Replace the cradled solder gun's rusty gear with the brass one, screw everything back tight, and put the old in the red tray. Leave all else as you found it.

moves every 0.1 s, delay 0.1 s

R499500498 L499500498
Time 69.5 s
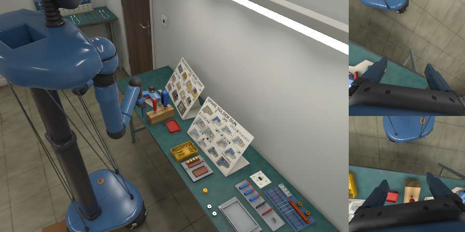C543 R448780560500600500424500566094e424747483 L384788649500600500424500566094e351744573

R503499493500504497500
R510496483501510493500
R518493472502516490500 L499500499
R524490461502521486500
R526488456502524484500
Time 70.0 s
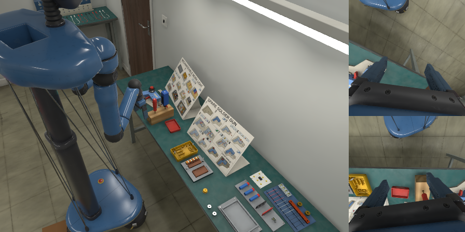C543 R454777551511599501438506578094e422747477 L384788650500600500424500566094e351744573

R526487454502524484500
R526487454502524485500
R526487454502524485500
R526487454502524484500
R527486453502524484500
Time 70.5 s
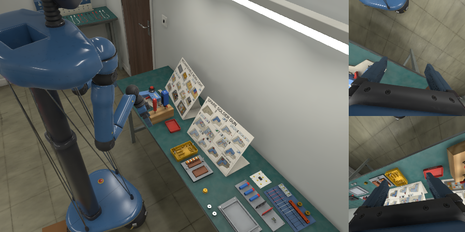C543 R469769527538592494483514598094e414744459 L384788649500600500424500566094e351743573

R527486453502524484500
R527487453501525483500
R527487453501525483500
R527487453502524482500
R523489459502520484500
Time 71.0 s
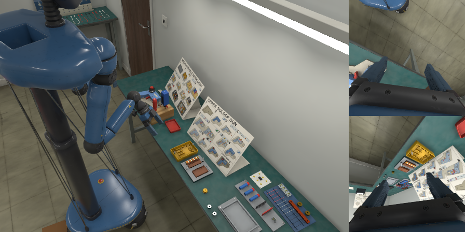C543 R484762504556580477527509596094e403740452 L384788649500600500424500566094e351743573

R516493469501515489500
R509496481500509493500
R503499491
hold
hold
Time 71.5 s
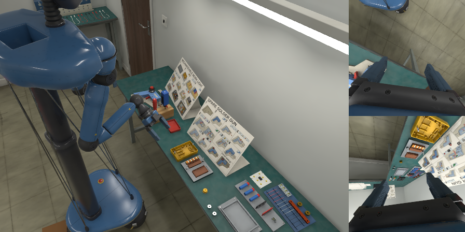C543 R492757491562570465550500587094e396738454 L384788649500600500424500566094e351743573

hold
hold
hold
R499503498
R498504497
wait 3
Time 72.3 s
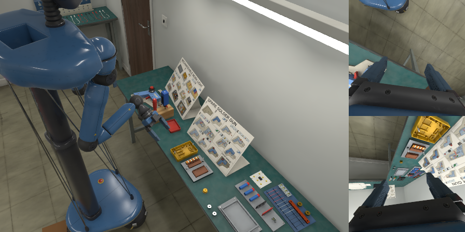C543 R491758490562570464550500587094e396738454 L384788649500600500424500566094e351743573

L504501488502500499500
L510502476503500497500
L517503465504500496500
L521504458505500495500
L522504455506500495500
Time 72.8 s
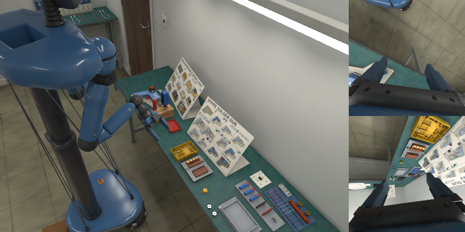C543 R491758491562570464550500587094e396738454 L390789638504600505424500566094e348745564

L522504455506500495500
L522504455505500494500
L522505455505500494500
L522505455505501494500
L523504454506501494500
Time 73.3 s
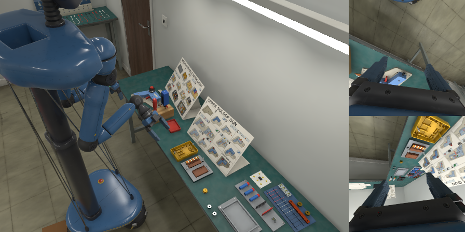C543 R491758490562570464550500587094e396738454 L402791614513598516424500565094e337746546

L523504454506500494500
L522504456505500495500
L518504464504500496500
L513503475502500497500
L506502486501501498500
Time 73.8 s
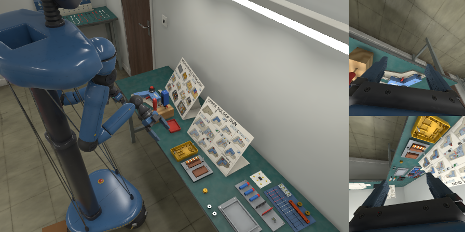C543 R491758490562570464550500587094e396738454 L414792592521594526424499565094e324745543

L502501495
hold
hold
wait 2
L499502498
L499502497
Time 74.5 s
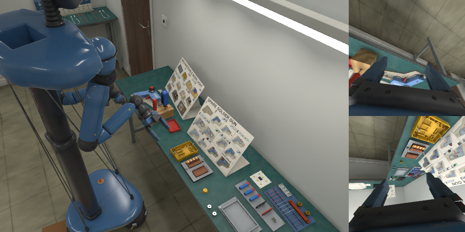C543 R491758490562570464550500587094e396738454 L415792591523594526425500566094e323744544

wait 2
L499501498
hold
B501498498
B502491492
B504481484
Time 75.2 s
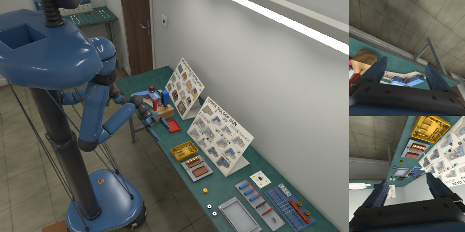C543 R492758490562570464550500587094e396738454 L416792590523594526425500567094e324744544

B506471476
B508462469
B509455462
B510448456
B511443452
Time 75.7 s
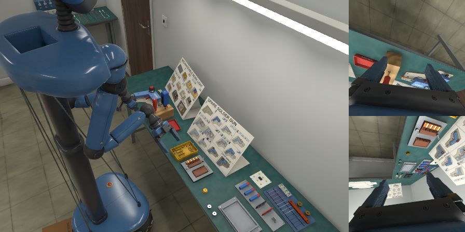C543 R507758465558570457560500580094e406738442 L443792574526594523434500575094e343744540

B511439449
B510437446
B510435445
B509436446
R508502505 B512439449
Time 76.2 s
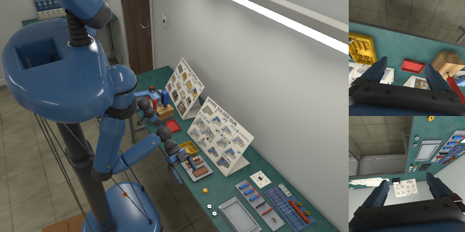C543 R524758417548570447575499567094e426740419 L484792536531593518450500587094e383745525

B513443452
B512448456
B510454461
B508462468
B505471475
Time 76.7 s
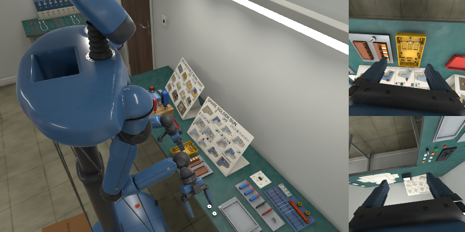C543 R536759377538570439585500553094e439741394 L516793501532594512465500594094e415745505

B504480483
B503490491
hold
hold
hold
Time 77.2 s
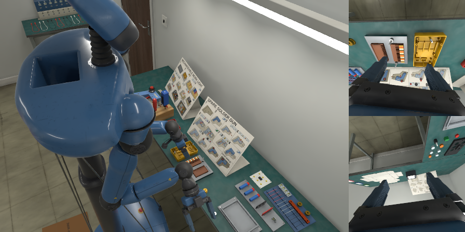C543 R536758366535570438587500549094e441740385 L522793491533594511469500595094e423745498

hold
hold
hold
hold
hold
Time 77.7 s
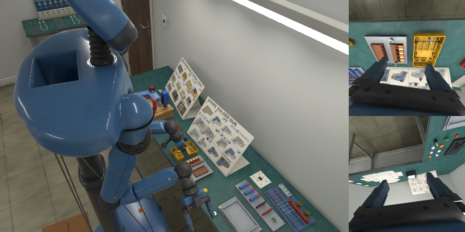C543 R536758366535570438587500549094e441740385 L521792491533594511469500595094e423745498

hold
L500500499500500500460
L505501490499499502460
L511504481498498503460
L518506471497497505500
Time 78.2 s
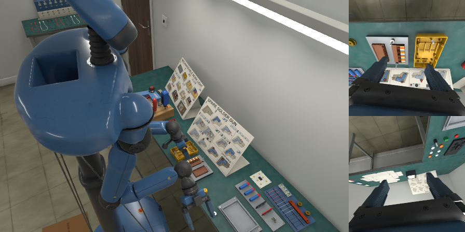C543 R536758367535570438587500549094e441740385 L523793489531594510468500595091e425746498

L521508465497496507466
L522508462497496507500
L522508462496496507500
L522507462496495507500
L522507462496495507500
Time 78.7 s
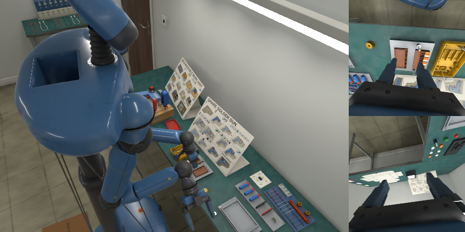C543 R536758367535570438587500549094e441740385 L535798469518598507461501592050e446746493

L522507461496496507500
L522507462497496507500
L522507462497496507500
L521507463497496506500
L516505471497496505500
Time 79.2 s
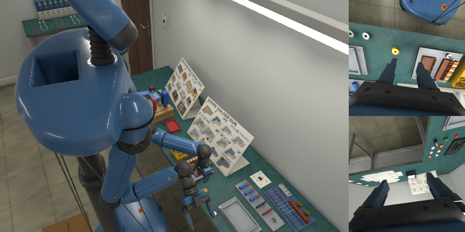C543 R536758367535570438587500549094e441740385 L547802448504600502453500588050e469740481

L511503480498497504500
L506501490
hold
hold
L499500501
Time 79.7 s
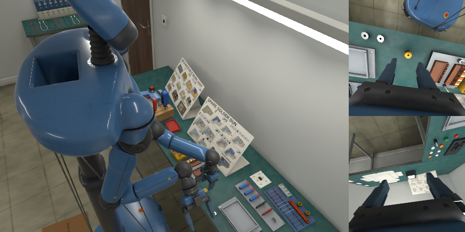C543 R536758366535570438587500549094e441740385 L551804441500600500450500586050e480734475

hold
hold
hold
hold
hold
L501499501
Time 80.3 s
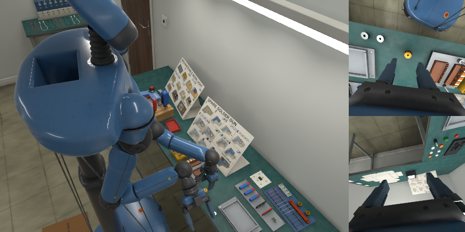C543 R536758366535570438587500549094e441740385 L551804441500600500450500586050e480734475

hold
L501499500
hold
hold
L498508500500500500492
L497516500
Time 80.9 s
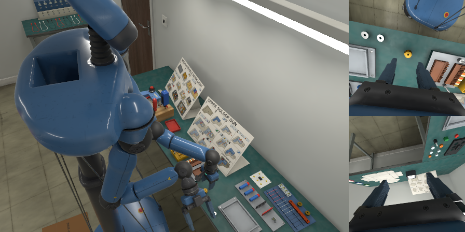C543 R536758366535570438587500549094e441740385 L552803441500600500450500587050e480734475

L497522501
L497523501
L498521500
L500517500
L500509500
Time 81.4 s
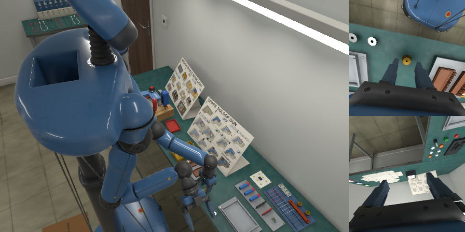C543 R536758367535570438587500549094e441740385 L550815441500600500450500586042e481733475

hold
hold
hold
hold
L500503500
L500506500
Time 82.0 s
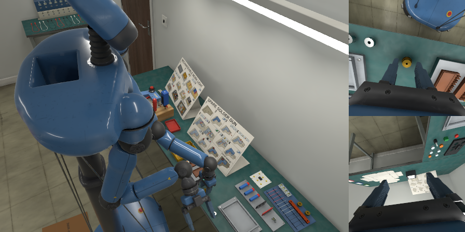C543 R536758367535570438587500549094e441740385 L550817441500600500450500587042e482733474

L500506500
L500505500
hold
hold
L500500500500500500494
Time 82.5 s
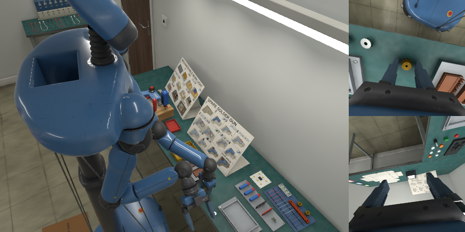C543 R536758366535570438587500549094e441740385 L550820441500600500450500587042e483732474

L500500500
hold
hold
L500500500500500500494
hold
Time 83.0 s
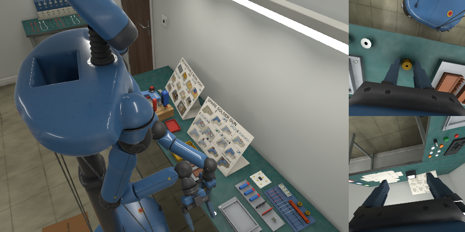C543 R536758366535570438587500549094e441740385 L550820441500600500450500587030e483732474

L500500500500500500494
hold
L500499500500500500494
hold
L499498500
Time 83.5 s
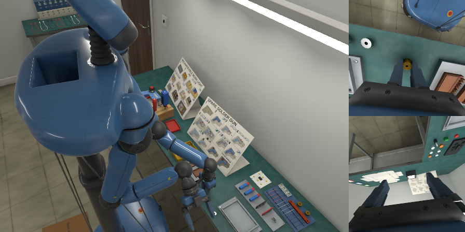C543 R536758367535570438587500549094e441740385 L550820441500600500450500587022e483732474

L499491500
L500482500500500500494
L500474500
L500471500
L500476500500500500500
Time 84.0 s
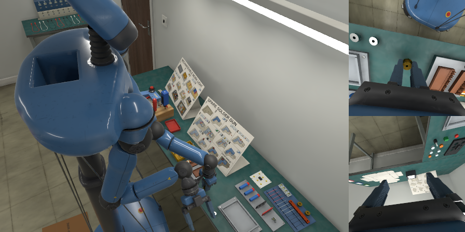C543 R536758366535570438587500549094e441740385 L550811441500600500450500587021e480734475

L500483500
L500492501
L500498500
hold
hold
R500499500 L500499500
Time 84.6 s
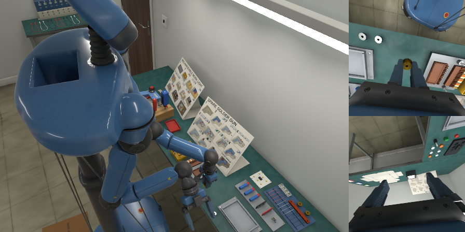C543 R536758367535570438587500549094e441740385 L550805441500600500450500586021e479735476

R500494500e500495500 L500494500e500495500
R500487500e500487500 L500486500e500487500
R500482500e499481500 L500481500e500481500
R499482500e499480500 L499482500e500481500
R499487500e499485500 L499487500e500486500
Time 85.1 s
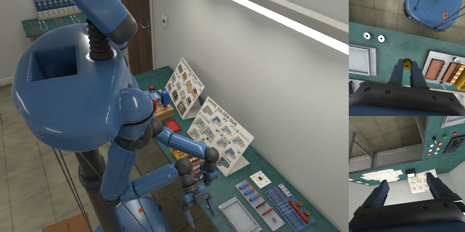C543 R536752366535570438587500549094e441736385 L550798441500600500450500587021e479730476

hold
R500499500
hold
hold
hold
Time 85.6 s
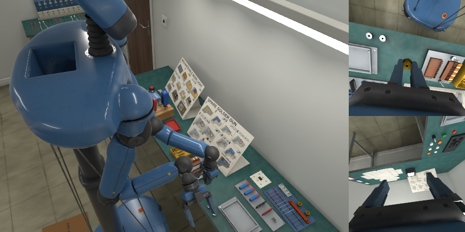C543 R536750366535570438587500549094e441732385 L550796441500600500450500587021e479727476

L499492509501501498500
L498484520501502497500
L497477529501503496500
L497472536502503495500
L496470538503503494500
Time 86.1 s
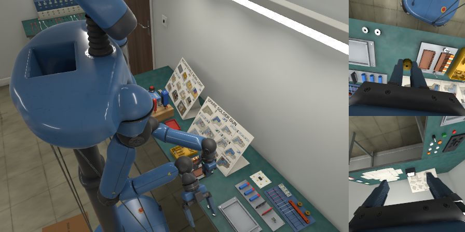C543 R536750366535570438587500549094e441732385 L549788451506600501453502588021e473730480

L496470538503504494500
L497470538503504494500
L497470538503503494500
L497470539504503495500
L497470539504504495500
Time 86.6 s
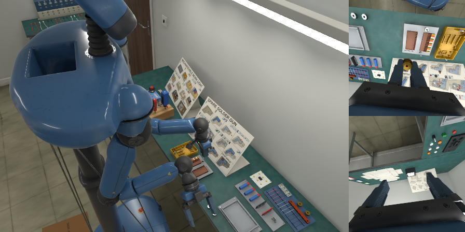C543 R536750366535570438587500549094e441732385 L547772472517598505459503591021e463735488

L497469539503504494500
L497469538503503494500
L496470538504503494500
L497471537504503495500
L498476529503503496500
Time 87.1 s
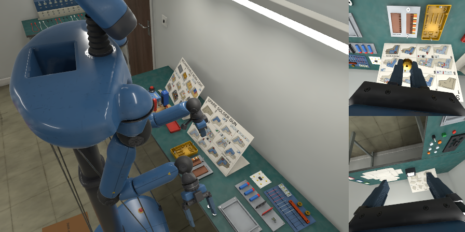C543 R536750367535570438587500549094e441732385 L545757491528596509465501594021e458736493

L499484519502502497500
L499492510
hold
hold
hold
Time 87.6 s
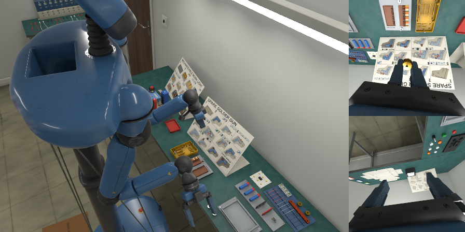C543 R536750367535570438587500549094e441732385 L544749500532594511468500595021e457736495

hold
hold
B499501500
B499505499
B498509499
B496512499
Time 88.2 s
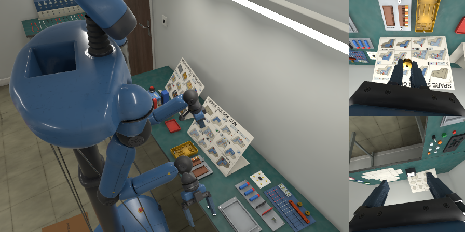C543 R535750367535570438587500549094e440732386 L544749501532594511468500595021e457736496

B495515498
B495519498
B494522497
B492525497
B492528497
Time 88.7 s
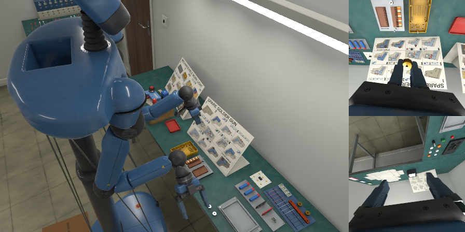C543 R528750375535570437588500548094e434732394 L538749509532594511469500595021e452736503

B491531496
B490534496
B489537496
B489539495
B488542495
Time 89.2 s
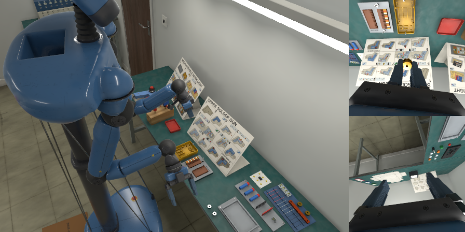C543 R517750390534570437588500547094e423732409 L528749523532594510470500596021e443736519

B487544495
B487546495
B486547495
B486548494
B486550494
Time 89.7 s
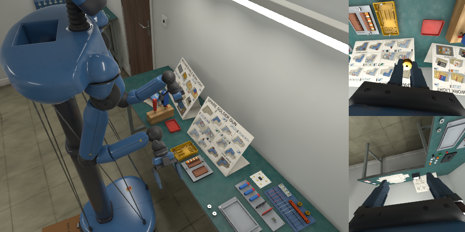C543 R501750410533570436589500545094e408732431 L515749543533594509472500596021e430736540

B485552494
B485552494
B485553494
B485553494
B483553494
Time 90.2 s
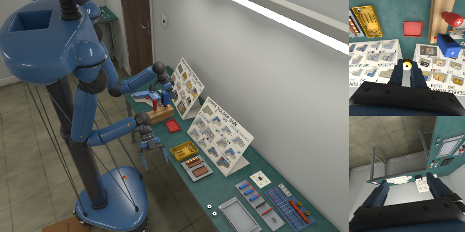C543 R484750434531570435590500543094e392732456 L501749567533594509475500597021e416736565

B481552495
B481552495
B482551494
B483551494
B486551494
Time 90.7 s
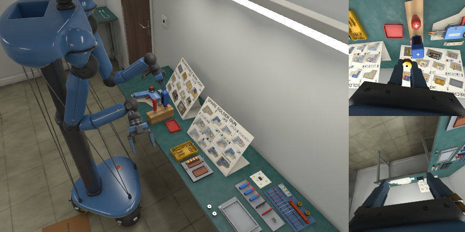C543 R466750458529570435591500541094e374732482 L486749590533594508477500597021e401736590

B488551494
B489549494
B490548494
B489546494
B488544494
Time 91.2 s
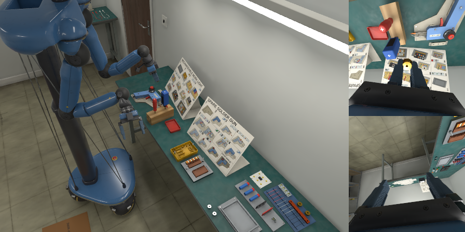C543 R452750481528570434592500539094e360732507 L475750613533594507479500598021e389736615

B488540495
B488538496
B489536496
B491533496
B492530496
